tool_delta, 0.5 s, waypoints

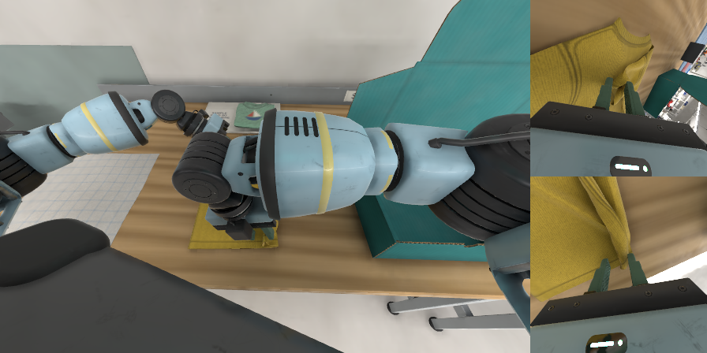R -10 372 156, 30 95 -2, 95 -30 -8, 32. L -81 373 396, 72 69 -5, 69 -72 -4, 22. Base. Head 20 50. Camera 406, 0 77 64, 100 0 0

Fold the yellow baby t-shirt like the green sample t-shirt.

R500482483515500500504 L500488470501500500504 B500500500
